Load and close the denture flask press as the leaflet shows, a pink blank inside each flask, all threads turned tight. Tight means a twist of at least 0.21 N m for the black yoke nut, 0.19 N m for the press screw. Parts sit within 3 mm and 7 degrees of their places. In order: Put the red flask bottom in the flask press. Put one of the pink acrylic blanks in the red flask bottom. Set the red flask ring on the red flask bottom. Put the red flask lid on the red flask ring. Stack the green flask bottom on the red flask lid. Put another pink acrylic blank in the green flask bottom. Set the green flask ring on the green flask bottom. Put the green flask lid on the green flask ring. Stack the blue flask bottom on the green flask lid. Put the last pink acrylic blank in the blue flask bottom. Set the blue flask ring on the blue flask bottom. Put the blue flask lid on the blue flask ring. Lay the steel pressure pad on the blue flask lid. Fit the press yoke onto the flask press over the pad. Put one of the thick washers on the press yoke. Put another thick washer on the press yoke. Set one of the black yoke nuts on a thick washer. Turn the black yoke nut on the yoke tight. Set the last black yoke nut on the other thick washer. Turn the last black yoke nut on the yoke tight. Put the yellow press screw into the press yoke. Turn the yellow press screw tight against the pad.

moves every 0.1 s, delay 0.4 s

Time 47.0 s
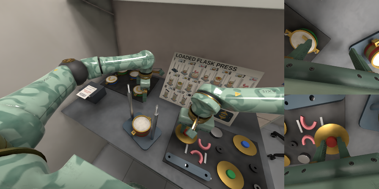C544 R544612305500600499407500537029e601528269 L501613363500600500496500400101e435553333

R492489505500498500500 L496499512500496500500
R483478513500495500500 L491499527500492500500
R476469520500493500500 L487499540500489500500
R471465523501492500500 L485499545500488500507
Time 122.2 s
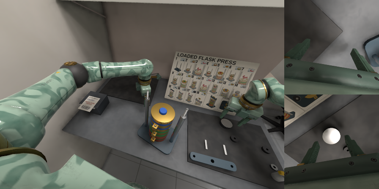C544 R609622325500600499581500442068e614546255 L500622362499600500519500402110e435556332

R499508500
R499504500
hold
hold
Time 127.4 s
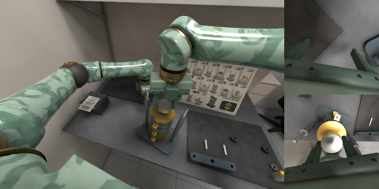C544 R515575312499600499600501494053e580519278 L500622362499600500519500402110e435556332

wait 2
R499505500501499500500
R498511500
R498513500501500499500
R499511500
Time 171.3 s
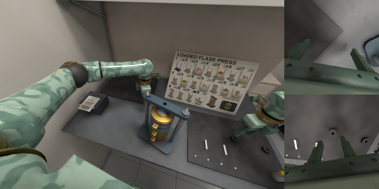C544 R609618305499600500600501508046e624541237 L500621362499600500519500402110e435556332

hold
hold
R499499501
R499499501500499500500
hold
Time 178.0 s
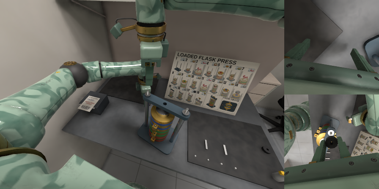C544 R500554322500600500500500600031e558503278 L500621362499600500518500402110e435556332

R500516499
R499512499
R499510499
R500509499
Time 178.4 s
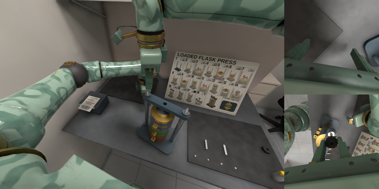C544 R500560322500600500500500600031e559505279 L500621362499600500519500402110e435556332

R500509499
R500510499
R501513499
hold
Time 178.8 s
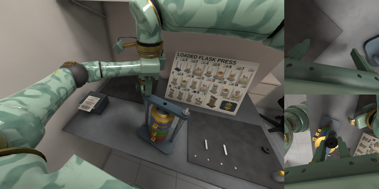C544 R500564322500600500500500600031e560508280 L500621362499600500519500402110e435556332

R501505499
hold
hold
R501505499500522499500
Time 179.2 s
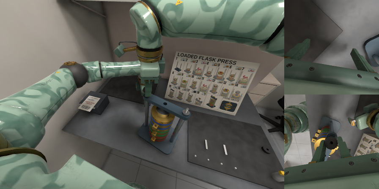C544 R500566322499600500500500600031e561509280 L500621362499600500519500402110e435556332

R501505499500545500500
R501504499500555500500
R501504499500556500500
R501504499501556499500
R501504499500556500500
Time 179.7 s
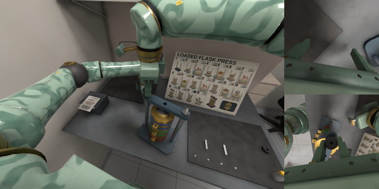C544 R500566322500600501521500598031e561510281 L500621362499600500518500402110e435556332

R500504499500556500500
R500504499500556500500
R500503499500556500500e501508503
R500503499500556500500
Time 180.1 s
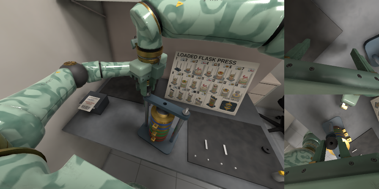C544 R500567322500600501585500553031e561510281 L500621362499600500518500402110e435556332

R500503499500556500500
R500503499500556500500
R499503499500556500500
R499502500500556500500
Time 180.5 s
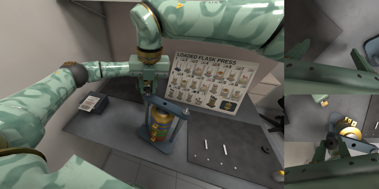C544 R500567322500600501597500474031e562513282 L500621362499600500519500402110e435556332

R500502500501556501500
R500502499501556501500
R500502499500556501500
R500501499500556500500e499509503
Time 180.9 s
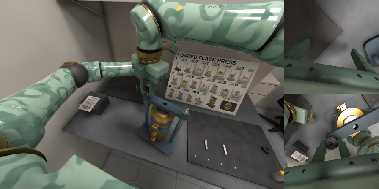C544 R500567322500600500547500412031e562514282 L500621362499600500519500402110e435556332

R500501499500555500500
R500501499501552501500
R500500499500533501500
R500500499500513500500
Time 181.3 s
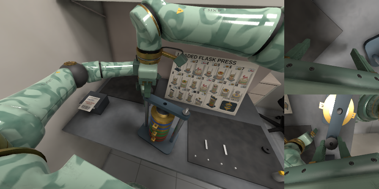C544 R500567322500600501469500405031e562517283 L500621362499600500518500402110e435556332

hold
R500500499500500500500
R500500499500500500510
R500500499500500500509
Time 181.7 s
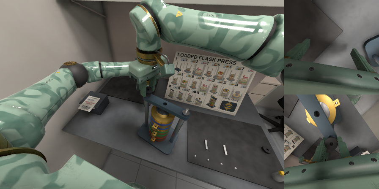C544 R500568322500600500421500439031e562519284 L500621362499600500519500402110e435556332

R500500499
hold
R500500499500496500500
R500500499499477500500
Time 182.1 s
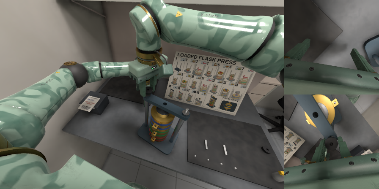C544 R500568322500600501420501440041e562519284 L500621362499600500519500402110e435556332

R500499499499456500500
R500499500499446500500
R500500500500444499500
R500499500500444499500
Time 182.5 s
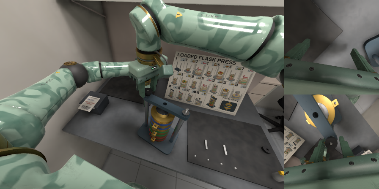C544 R500568322500600500424500435040e562519283 L500621362499600500518500402110e435556332

R500499499499444500500
R500500499499445500500
R501500500500445500500
R500499500500444499500
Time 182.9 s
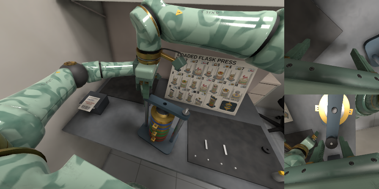C544 R500568322500600500492500400040e562516283 L500621362499600500519500402110e435556332

R500499499499444499500
R500500499499444499500e500498499
R500500499499445500500
R500499499499444500500
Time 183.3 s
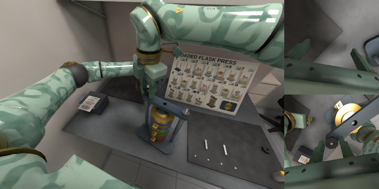C544 R500568322500600500567500426040e562513282 L500621362499600500519500402110e435556332

R500499500499444500500
R500500500499444500500
R500500499500444500500
R500499499500444500500
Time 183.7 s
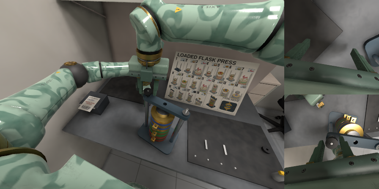C544 R500568322500600500600500499040e561512281 L500622362499600500519500402110e435556332

R500499499499444500500
R500500500499445499500
R500500500499444499500
R500499499499444500500
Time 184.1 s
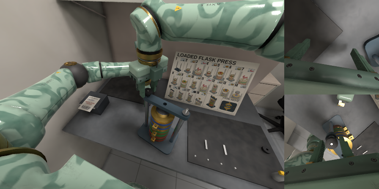C544 R500568322500600500568500573040e561510281 L500622362499600500518500402110e435556332

R500499499499444500500
R500499500500445500500
R500499500500444500500
R500500499499444500500e501501500
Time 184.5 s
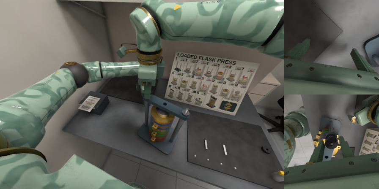C544 R500568322501600500493500600040e560509280 L500622362499600500519500402110e435556332

R500500499499445499500
R500500499499444499500
R500499500499448500500
R500499499499467500500
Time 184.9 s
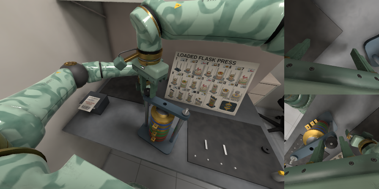C544 R500568322500600501422499563040e560508280 L500622362499600500519500402110e435556332

R500499499500488500500
hold
R500500500500500500481
hold
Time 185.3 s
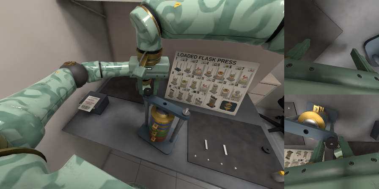C544 R500568322500600500400500492040e560508280 L500621362499600500518500402110e435556332

hold
hold
R500500499500504500500
R500500499501523500500
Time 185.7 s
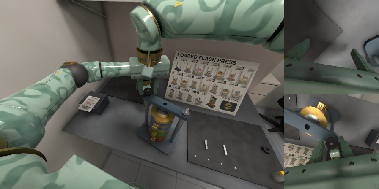C544 R500568322500600500401500487031e560508280 L500621362499600500519500402110e435556332

R500500499501544500500
R500500499501554500500
R500500499501556501500
R500500499501557501500e503505502
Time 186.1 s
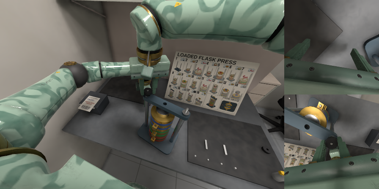C544 R500568322500600500400500493030e560508280 L500621362499600500519500402110e435556332

R500499499501557501500
R500499499501556501500
R500499499501556500500
R500499499501556500500
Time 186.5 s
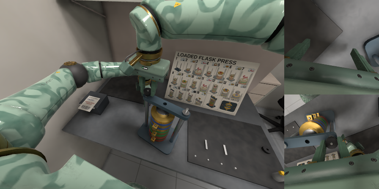C544 R500568322500600500424500565030e560508280 L500621362499600500518500402110e435556332

R500499499502556500500
R500499499502556500500
R500499499502557500500
R500499499501557500500
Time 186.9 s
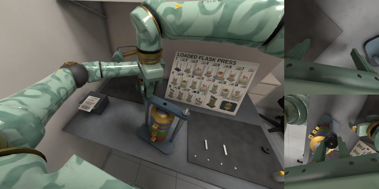C544 R500568322500600499497501600030e560510280 L500622362499600500519500402110e435556332

R500499499501556500500
R500499499501556500500e501505502
R500499499501557500500
R500499499501557500500
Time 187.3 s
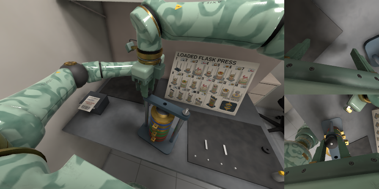C544 R500568322500600500572500570030e561510281 L500622362499600500518500402110e435556332

R500499499501556500500
R500499499501556500500
R500499499501557500500
R500499499501556500500
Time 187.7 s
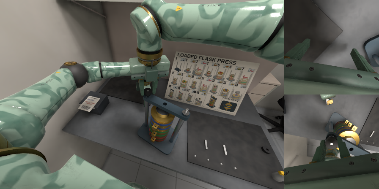C544 R500568322500600500600500494030e561512281 L500622362499600500519500402110e435556332

R499499499501556501500
R499499499501557501500e502510503
R499499499502556501500
R499499499502556500500
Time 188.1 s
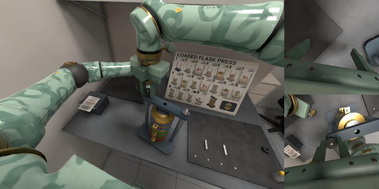C544 R500568322500600500563500422030e561514282 L500622362499600500519500402110e435556332

R499499499501556500500
R499499499501557501500
R499499499501553501500
R499499499501533500500
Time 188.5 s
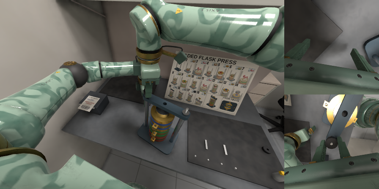C544 R500567322500600500486500401030e562517283 L500621362499600500518500402110e435555332

R499499499500512500500
R499499499500502500500
hold
R499499499500500500510
